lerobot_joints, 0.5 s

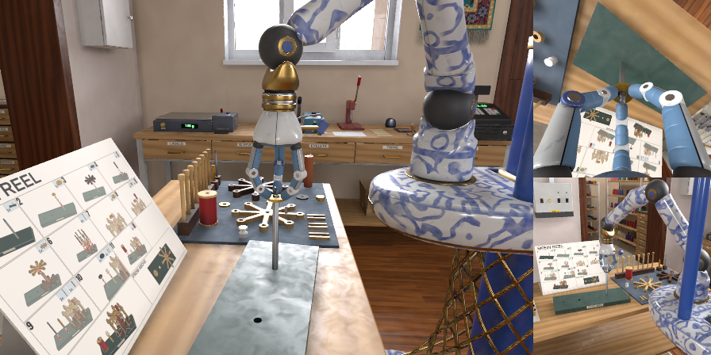R joints -55 29 -28 102 17 52 -68, 449 252 188, 2 1 -100, 4 100 1, 19, tips 0 -15 145, 16 9 145, -16 8 145. Torso joints 584. Base. Camera 419 904 405, 7 -96 -28, -100 -7 0
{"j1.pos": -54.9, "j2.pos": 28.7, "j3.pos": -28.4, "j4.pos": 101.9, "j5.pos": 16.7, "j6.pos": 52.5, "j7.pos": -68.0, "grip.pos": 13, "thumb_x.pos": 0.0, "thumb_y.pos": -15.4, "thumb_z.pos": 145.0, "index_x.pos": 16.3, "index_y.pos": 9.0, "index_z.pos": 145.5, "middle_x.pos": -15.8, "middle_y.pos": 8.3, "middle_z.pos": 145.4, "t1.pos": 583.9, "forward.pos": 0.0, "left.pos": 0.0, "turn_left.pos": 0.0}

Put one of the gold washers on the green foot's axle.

{"j1.pos": -52.4, "j2.pos": 36.3, "j3.pos": -25.3, "j4.pos": 104.8, "j5.pos": 21.8, "j6.pos": 42.6, "j7.pos": -72.0, "grip.pos": 3, "thumb_x.pos": 0.0, "thumb_y.pos": -2.5, "thumb_z.pos": 138.6, "index_x.pos": -1.7, "index_y.pos": -0.6, "index_z.pos": 135.0, "middle_x.pos": 2.2, "middle_y.pos": -1.3, "middle_z.pos": 134.9, "t1.pos": 583.7, "forward.pos": 0.1, "left.pos": 0.0, "turn_left.pos": 0.0}
